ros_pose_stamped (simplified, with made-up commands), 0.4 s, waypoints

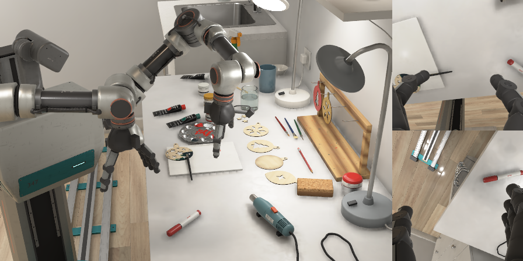R 483 29 234, 0 0 -100, 0 100 0, 126, tips 0 -75 145, 23 74 147, 0 74 147, -23 74 147. L 434 399 169, -11 -1 -99, 60 -80 -6, 87, tips 0 57 145, 23 -100 132, 0 -48 146, -23 -100 132. Base. Camera 1518 -624 970, -68 58 -45, 66 75 -3
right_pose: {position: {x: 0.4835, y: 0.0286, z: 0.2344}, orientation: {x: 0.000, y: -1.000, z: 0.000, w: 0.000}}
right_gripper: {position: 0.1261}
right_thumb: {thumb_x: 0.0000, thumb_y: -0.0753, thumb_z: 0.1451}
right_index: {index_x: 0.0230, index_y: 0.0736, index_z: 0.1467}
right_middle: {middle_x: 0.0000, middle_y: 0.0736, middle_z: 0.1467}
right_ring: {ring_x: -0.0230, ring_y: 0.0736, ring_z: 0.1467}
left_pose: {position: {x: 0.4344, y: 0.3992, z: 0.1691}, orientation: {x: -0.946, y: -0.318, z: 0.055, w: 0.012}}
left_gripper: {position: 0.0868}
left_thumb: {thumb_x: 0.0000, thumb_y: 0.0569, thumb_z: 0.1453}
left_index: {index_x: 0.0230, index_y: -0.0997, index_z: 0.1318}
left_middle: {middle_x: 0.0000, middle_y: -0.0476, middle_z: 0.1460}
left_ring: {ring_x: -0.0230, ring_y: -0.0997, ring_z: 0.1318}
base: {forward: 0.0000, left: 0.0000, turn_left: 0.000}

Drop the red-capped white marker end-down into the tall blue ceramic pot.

right_pose: {position: {x: 0.4833, y: 0.0289, z: 0.2340}, orientation: {x: 0.000, y: -1.000, z: 0.000, w: 0.000}}
left_pose: {position: {x: 0.4576, y: 0.3309, z: 0.1425}, orientation: {x: -0.848, y: -0.521, z: 0.092, w: -0.006}}
left_gripper: {position: 0.0564}
left_thumb: {thumb_x: 0.0000, thumb_y: 0.0441, thumb_z: 0.1420}
left_index: {index_x: 0.0230, index_y: -0.1025, index_z: 0.1291}
left_middle: {middle_x: 0.0000, middle_y: -0.0284, middle_z: 0.1302}
left_ring: {ring_x: -0.0230, ring_y: -0.1025, ring_z: 0.1291}
base: {forward: -0.0003, left: 0.0002, turn_left: 0.000}
